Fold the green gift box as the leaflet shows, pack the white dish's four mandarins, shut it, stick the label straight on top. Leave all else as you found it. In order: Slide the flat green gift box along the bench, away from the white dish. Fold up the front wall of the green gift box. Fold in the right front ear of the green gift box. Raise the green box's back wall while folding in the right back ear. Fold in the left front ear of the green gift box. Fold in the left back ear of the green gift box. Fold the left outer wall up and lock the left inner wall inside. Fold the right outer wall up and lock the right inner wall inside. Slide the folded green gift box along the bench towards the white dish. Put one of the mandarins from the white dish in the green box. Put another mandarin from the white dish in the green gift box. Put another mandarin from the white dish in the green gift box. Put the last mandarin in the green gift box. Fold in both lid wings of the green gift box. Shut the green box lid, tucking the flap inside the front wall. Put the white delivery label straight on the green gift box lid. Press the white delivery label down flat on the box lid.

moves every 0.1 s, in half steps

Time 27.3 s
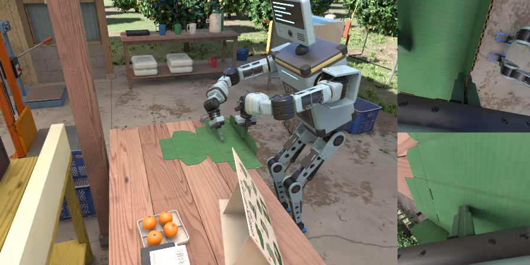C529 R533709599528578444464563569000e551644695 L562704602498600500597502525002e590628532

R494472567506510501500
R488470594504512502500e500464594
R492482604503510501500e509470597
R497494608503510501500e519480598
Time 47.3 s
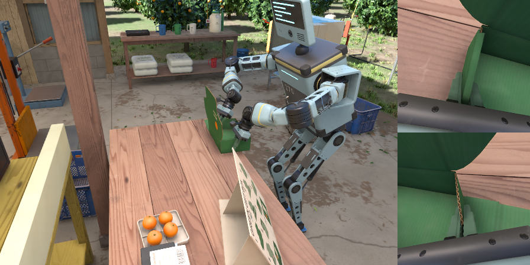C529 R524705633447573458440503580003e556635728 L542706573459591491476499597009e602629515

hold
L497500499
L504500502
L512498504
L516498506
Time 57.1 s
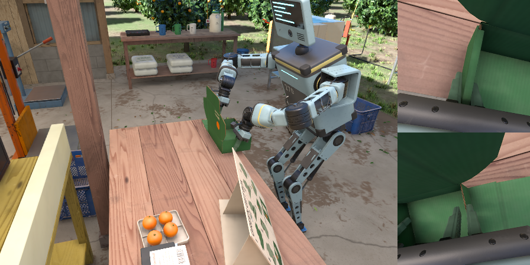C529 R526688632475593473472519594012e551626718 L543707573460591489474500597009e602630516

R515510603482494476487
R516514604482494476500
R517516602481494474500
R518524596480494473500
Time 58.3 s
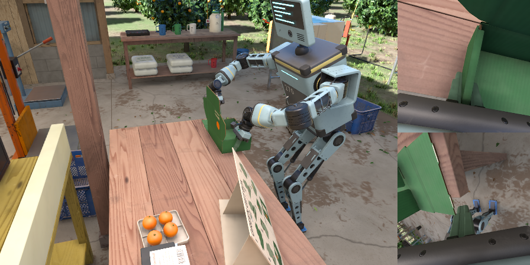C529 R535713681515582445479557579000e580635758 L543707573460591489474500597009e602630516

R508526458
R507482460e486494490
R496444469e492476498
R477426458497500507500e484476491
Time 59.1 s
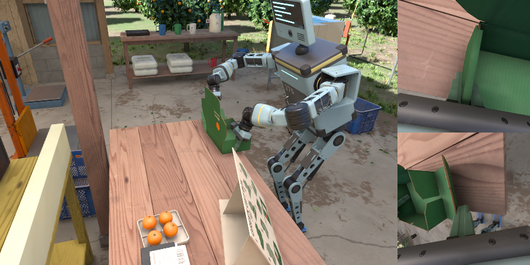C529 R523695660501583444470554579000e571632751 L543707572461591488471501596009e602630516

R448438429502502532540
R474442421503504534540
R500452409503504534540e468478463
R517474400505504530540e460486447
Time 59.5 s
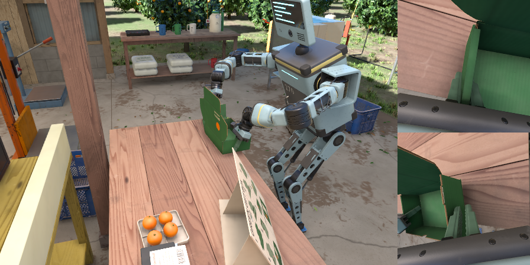C529 R520684644481583448460542582016e564628743 L543707572461591488472501596010e601630516

R521496405510508522540e456498431
R521522424517512515540e457508421
R517542446524514511539
R512556468530514509500
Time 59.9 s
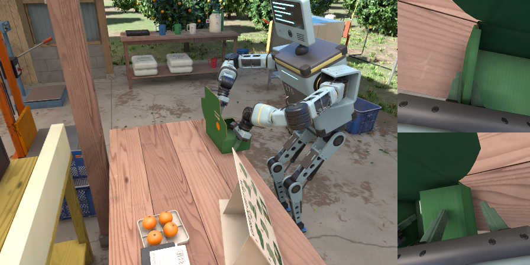C529 R524689629468587462464526590073e555629727 L543707573460591489473500596009e602630516

R509560484530516509495
R507562500532516508500
R504558509532516508469
R501554512523510506500e492514455
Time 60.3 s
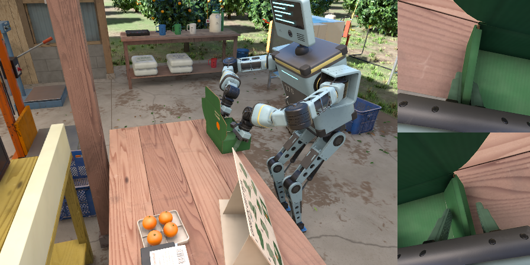C529 R526701628460590485473504596046e551633713 L543707573460591489473500596009e602630516

R501552509513506501500e498514475
R497532507
hold
R498504504
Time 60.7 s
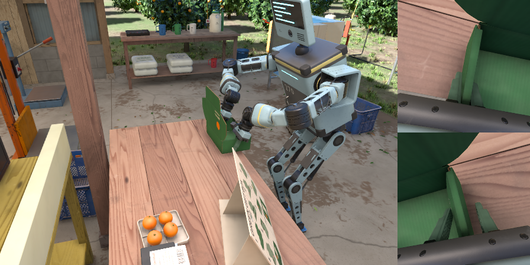C529 R526706629459591488474501597046e550635710 L543707573460591489473500596009e602630516

R498504504503500501460
R498504504503500501460
R497504507502500499460
R493504512503502501471
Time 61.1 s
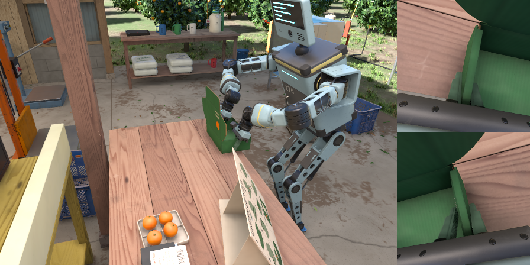C529 R526706629460591487473502596020e550635710 L543707573461591490473500596009e601630516

hold
R502506506
R509506503504502499500
R514506503
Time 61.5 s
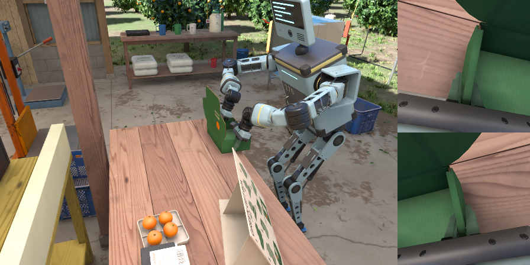C529 R527706630459590488473501596009e551635711 L543707573461591490474500597009e602630516

R514506503
R511506502
hold
hold
R504514499502500499508
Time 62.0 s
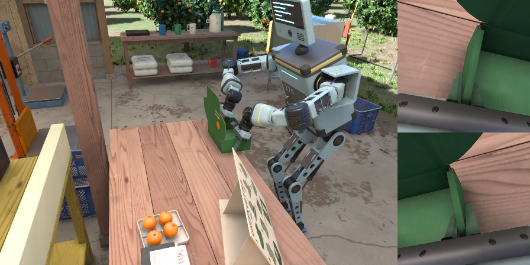C529 R528706630458590488474500597009e551635711 L543707573460591490475500597009e602630516

R504524499
R504532499
R503534501502502499508
R502534499
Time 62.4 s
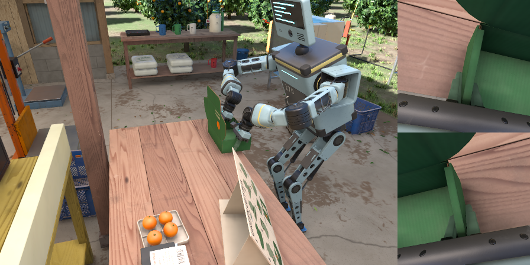C529 R528708630460591489474500596010e551637711 L543707573460591490475500597009e602630516

R500538500
R500538500
hold
hold
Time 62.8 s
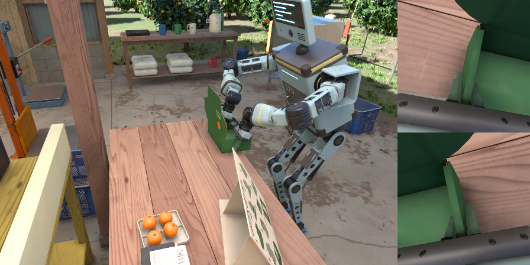C529 R528709630461591489474500596010e551637710 L544707573460591490475500597009e602630516

hold
R499520498501502504504 L498500497498500504504
R500506500 L499492498
R500490500e498490501 L499484498e499484498
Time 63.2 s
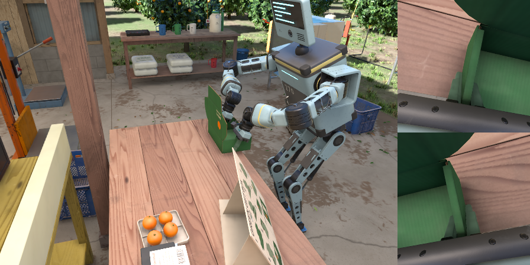C529 R529709630461591489474500596009e551637711 L544707573460591489475500597009e602630516

R500478500 L498478501
R498478501 L499484503
hold
hold
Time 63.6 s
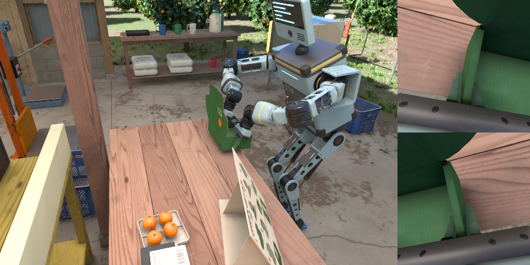C529 R529705630460591489474500597009e551635711 L543704573458590489475500597009e602628515

hold
B504500500
B513501500
L500502500501498497500 B527503500
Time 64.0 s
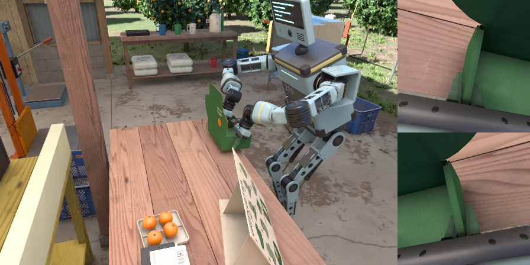C529 R527705630459591489474500597009e549635710 L542703573458590489475500597009e600628515

B541504500
B552505500
B558506500
B561506500
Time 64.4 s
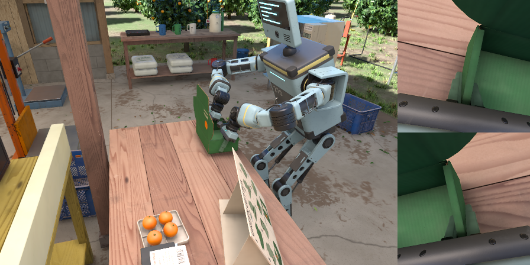C529 R507705623460591489474500596009e529635703 L522704565459590489475500597009e580628508

B560506500
B554506500
B545505500
B534503500
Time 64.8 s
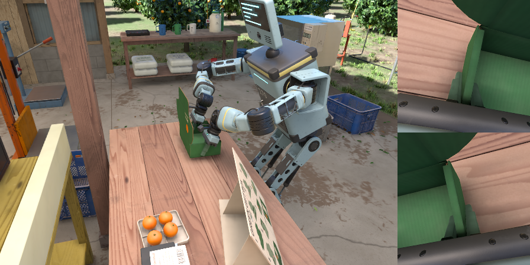C529 R484706614460591489474500596009e507635695 L499704557459591489474500597009e558628499

B521502500
L504498502
hold
hold
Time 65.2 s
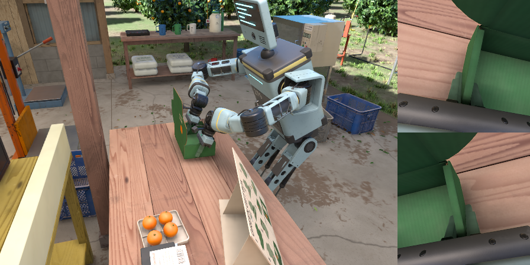C529 R479706612460591489474500596009e502635693 L494704555459590489475500597009e553628497

hold
hold
hold
hold
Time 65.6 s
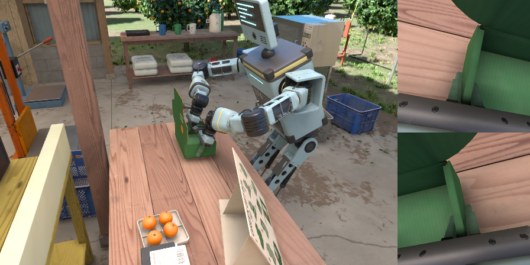C529 R480706612460591489474500597009e502635693 L495704555459590489475500597009e553628497

hold
hold
R466500492500500500500 L466502492500500500500
R431500483 L430502482
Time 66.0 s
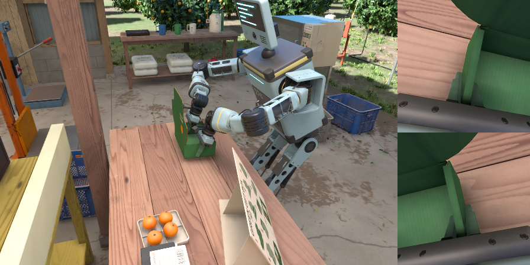C529 R477705612460591489474500596009e502635692 L492704555458590490475500597009e553628498

R415502480500502500500 L414502478e476496525
R416502481 L415502480
R419500482e494496458 L417500480
R424500483499502503500e496496462 L422500480
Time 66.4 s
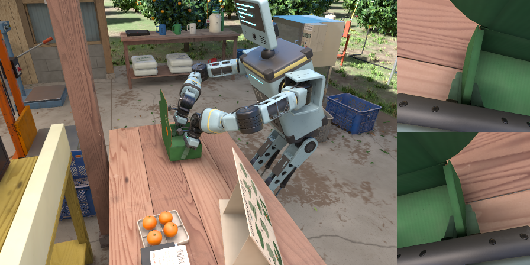C529 R459706607460591489474501597009e501635685 L474705550459591490475499597009e548628504

R452510489e498504472 L451510487499500498500
R483520497501502502521 L484520494499498498521
R498514501 L502514499
hold
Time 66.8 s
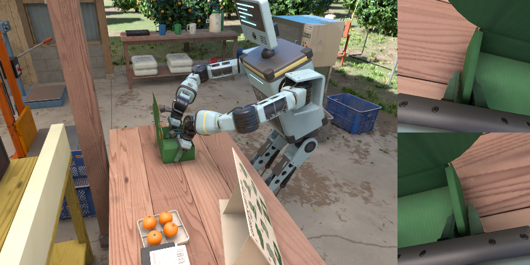C529 R453708606460591489475500597025e500636681 L467707549459591490475499597026e545630507

hold
hold
L500504500
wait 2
R518462505 L519462504
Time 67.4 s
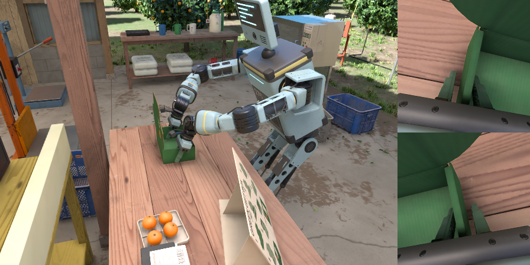C529 R453708606460591489475500597030e500636681 L467707549459591490475500597030e545630507

R534420508498500501503 L536422507
R538394511e495442537 L533394507e519438471
R538400511501500497522e496442527 L523394506500500500507e514436481
R529404512506500487500e497446514 L508392504501500494500e507440493
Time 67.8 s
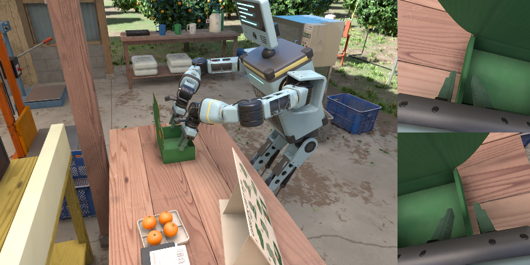C529 R460689608459591489475501597047e500625688 L474687550459590490475500597036e549619502

R526414514508500476522e498452504 L501394504502500489507e501446502
R519426514510502467500 L492390506503500483500e494448513
R516444513508502466500 L489394509506500477506e484448530
R509466506504500478500 L483394511508500473500
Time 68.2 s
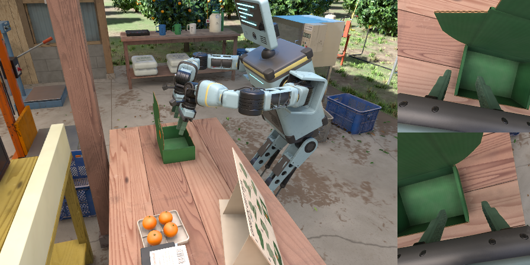C529 R465673611479598495476500597069e499617687 L473664551470595492475500597049e548607504

L482402509507500471500
R500502500501500497500 L490440507504500481500
hold
R500500500 L499500498
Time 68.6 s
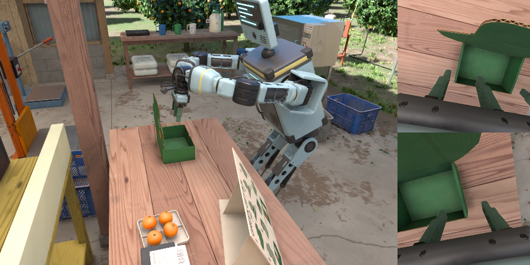C529 R465672611483599495475500597069e499616687 L471651553484599496475500597049e544602512

hold
hold
B500502501
B501504502
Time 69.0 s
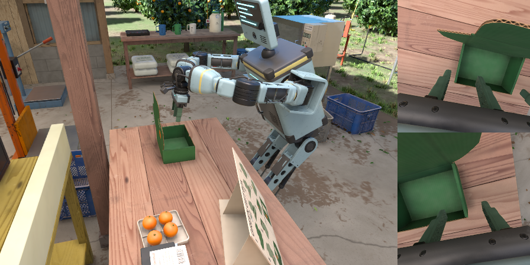C529 R465672611483598495475501597069e499616686 L471651553483598495475500597049e544602511

B503508504
B504511505
B505514507
B506517509
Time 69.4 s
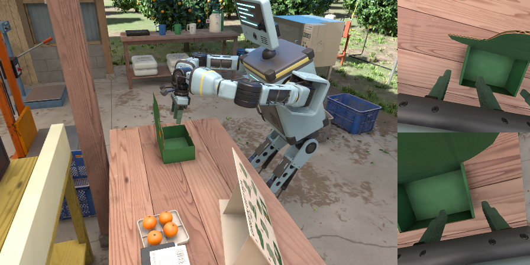C529 R465672604483598495474501597069e498616680 L471651546483598495474500596049e545602506

B507521510
B508523511
B509526512
B510528514
